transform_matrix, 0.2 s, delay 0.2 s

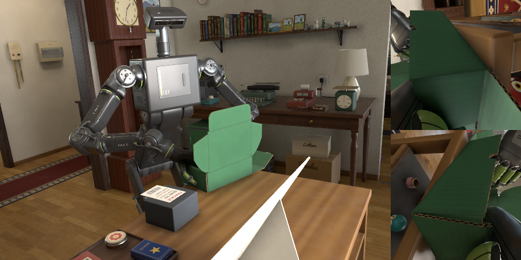R 476 -149 26, 71 1 -70, -5 100 -4, 11, tips 15 32 121, 20 59 124, 4 57 124, -12 55 121, -27 59 109. L 462 65 33, 83 6 -56, -8 100 -1, 0, tips 14 -39 124, 21 -51 126, 4 -51 123, -13 -51 122, -28 -48 109. Base. Camera 1386 -717 490, -82 52 -25, 55 83 -7
right matrix: -0.700 -0.049 0.712 0.476 -0.063 0.998 0.006 -0.149 -0.711 -0.040 -0.702 0.026; gripper: 0.011; thumb: 0.015 0.032 0.121; index: 0.020 0.059 0.124; middle: 0.004 0.057 0.124; ring: -0.012 0.055 0.121; little: -0.027 0.059 0.109
left matrix: -0.557 -0.081 0.827 0.462 -0.055 0.997 0.061 0.065 -0.829 -0.012 -0.560 0.033; gripper: 0.000; thumb: 0.014 -0.039 0.124; index: 0.021 -0.051 0.126; middle: 0.004 -0.051 0.123; ring: -0.013 -0.051 0.122; little: -0.028 -0.048 0.109
base: 0.000 0.000 0.000

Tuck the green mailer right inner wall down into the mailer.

right matrix: -0.756 -0.045 0.653 0.474 -0.058 0.998 0.001 -0.152 -0.652 -0.037 -0.757 0.033; gripper: 0.000; thumb: 0.017 0.056 0.113; index: 0.019 0.036 0.116; middle: 0.005 0.040 0.119; ring: -0.012 0.049 0.119; little: -0.027 0.051 0.109
left matrix: -0.558 -0.085 0.825 0.461 -0.055 0.996 0.066 0.068 -0.828 -0.008 -0.561 0.023; thumb: 0.020 -0.075 0.105; index: 0.018 -0.028 0.115; middle: 0.004 -0.045 0.120; ring: -0.012 -0.045 0.119; little: -0.027 -0.047 0.109
